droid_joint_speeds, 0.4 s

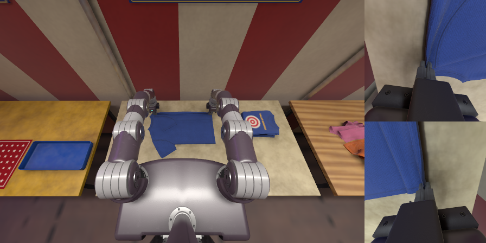R joints 3 96 2 35 0 47 -93, 597 -221 27, 1 0 -100, 100 -1 1, 4. L joints 3 97 1 33 0 49 -93, 596 215 25, -1 0 -100, -100 -1 1, 4. Torso joints 857. Base. Head 0 60. Camera 12 0 916, 50 0 -87, 0 -100 0

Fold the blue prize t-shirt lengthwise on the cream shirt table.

[0.00, 0.10, -0.08, -0.12, 0.00, 0.10, 0.00, 0.68, 0.00, 0.03, -0.03, -0.03, 0.00, 0.04, 0.00, 0.68, 0.000, 0.000, 0.000, 0.000, 0.00, 0.00]
